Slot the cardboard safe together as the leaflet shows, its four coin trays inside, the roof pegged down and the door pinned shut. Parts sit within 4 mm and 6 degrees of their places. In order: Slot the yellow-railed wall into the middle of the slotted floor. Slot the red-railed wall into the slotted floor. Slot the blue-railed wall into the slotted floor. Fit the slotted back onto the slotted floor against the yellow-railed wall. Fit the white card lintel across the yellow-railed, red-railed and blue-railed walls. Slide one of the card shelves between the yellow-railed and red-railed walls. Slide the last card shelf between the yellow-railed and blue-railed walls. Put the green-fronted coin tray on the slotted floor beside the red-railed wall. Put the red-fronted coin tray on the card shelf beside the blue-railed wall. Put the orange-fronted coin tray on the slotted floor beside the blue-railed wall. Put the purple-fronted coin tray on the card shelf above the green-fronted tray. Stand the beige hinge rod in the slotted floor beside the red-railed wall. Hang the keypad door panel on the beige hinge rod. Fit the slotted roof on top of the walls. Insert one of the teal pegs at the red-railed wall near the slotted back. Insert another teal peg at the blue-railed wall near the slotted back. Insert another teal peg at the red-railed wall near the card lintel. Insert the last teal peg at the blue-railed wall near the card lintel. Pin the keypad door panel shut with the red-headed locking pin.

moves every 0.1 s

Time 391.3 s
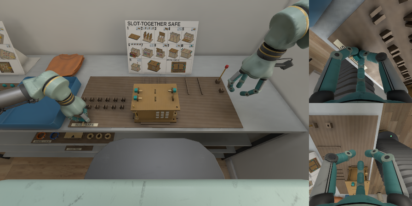C555 R584589333500600500449500414027t500478646i518511646m481511646e632541282 L413633326500600500515500599007t500505644i514494646m486495646e363562278 E500554

L500485499i492503497
L500485499
L500490499m507502497
L500494499
hold
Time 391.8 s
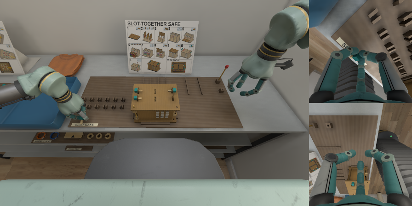C555 R584589332500600500449500414027t500478646i518511646m481511646e632541282 L413629326500600500515500599007t500505645i514494646m486495646e363560278 E500554

Li492502497
hold
L500497499
L500489499
L500477499
L500461499
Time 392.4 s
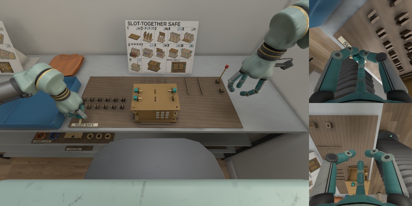C555 R584589332500600500449500414027t500478646i518511646m481511646e632541282 L413624326500600500515500599007t500505645i514494647m486495646e362559277 E500554

L501448499
L503439499500501500500
L509436500500504500500
L523441502500510500500i492501496
L537450505499517500500
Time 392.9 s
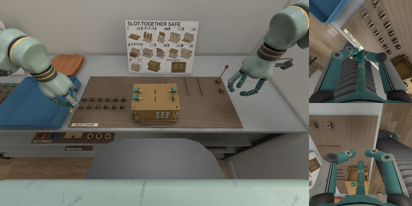C555 R584589333500600500449500414027t500478646i518511646m481511646e633541282 L417600326500600500522500598007t500505645i514494646m486495646e363550280 E500554

L552466508499523500500m508501497
L561480509499528500500
L566492509500530500500
L567497509500531500500i493502497
L567499509500530499500t500498499
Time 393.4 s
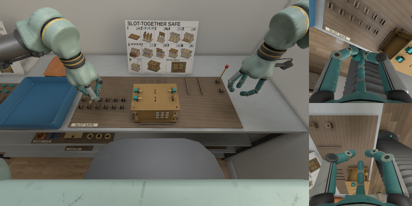C555 R584589332500600500449500414027t500478646i518511646m481511646e632541282 L444593330499600500560501580007t500505645i514494646m486495646e378545301 E500554

L567499509500530499500
L566499509500530499500
L566499509501531499500
L567498509501531499500
L567499509500531499500
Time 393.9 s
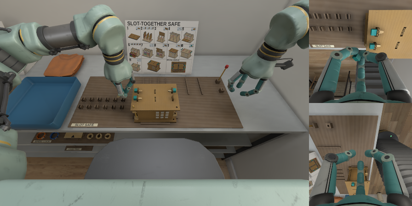C555 R584589332500600500449500414027t500478646i518511646m481511646e632541282 L473593334500600500589500545007t500505644i514494646m486495646e402542319 E500554

L567499509500530500500i492501497
L566500510500530500500
L565501509501530499500
L560505509501528499500
L544514506501521499500
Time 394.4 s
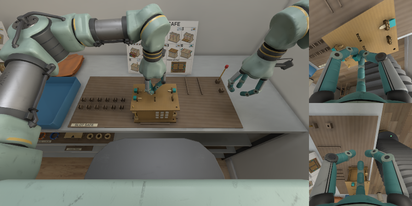C555 R583589332500600500449500414027t500478646i518511646m481511646e632541282 L501594338499600500600501503007t500505644i514494646m486495646e429538328 E500554

L526522503500513499500
L510524500
L502519499i494501498m506501498
L500510499t500499500i498500499m502500499
Lt500501500i501500500m499500500
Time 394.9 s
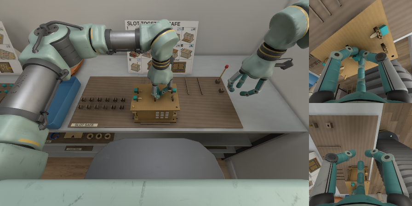C555 R583589332500600500449500414027t500478646i518511646m481511646e632541282 L506603339500600499600500495008t500505645i515493646m486495647e436543329 E500554

Lt500503500i502499500m498499500
L499499499t500504500i503498500m497498500
Lt500505500i503498500m497498500
L498499499t500514501i507495500m493494500
Lt500514502i504496500m496495500
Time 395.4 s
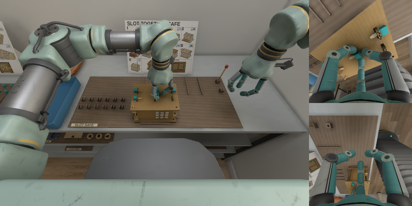C555 R583589332499600500449500414027t500478646i518511646m481511646e632541282 L505603339500600500600500495024t500516645i520490646m480491647e435543329 E500554

hold
Lt500505501i500499500
L499497499
L499491499
L499483499
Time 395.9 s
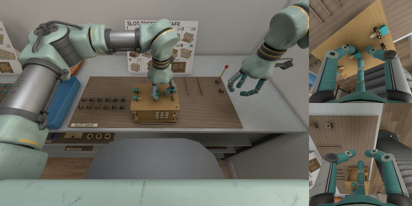C555 R583589332499600500449500414027t500478646i518511646m481511646e632541282 L505601339500600500600500495032t500524647i521488646m479489647e435543329 E500554

L499479499
L499479499
L499485498
hold
L499497499
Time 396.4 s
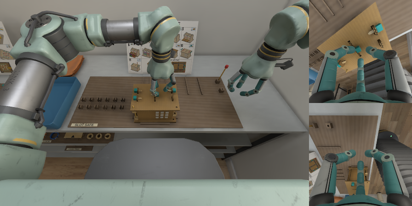C555 R583589332499600500449500414027t500478646i518511646m481511646e632541282 L505595339500600500600500495032t500524647i521488646m479489647e435538329 E500554

hold
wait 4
L498499499
hold
hold
L498499498501500500500t500499500i499500500m501500500
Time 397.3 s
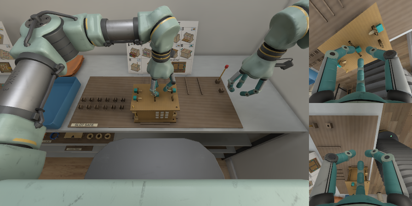C555 R583589332500600500449500414027t500478646i518511646m481511646e632541282 L505595339500600500600500495032t500524647i521488646m479489647e435538329 E500554

L498499497
hold
L498499498
hold
hold
L499507499
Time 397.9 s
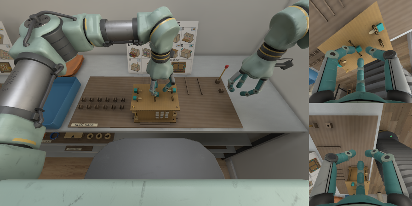C555 R583589332500600500449500414027t500478646i518511646m481511646e632541282 L505595339500600500600500495030t500523647i520488646m480489647e435538329 E500554

L499515498e502516502
L499520498500499500500
L499519498
L499513499
hold
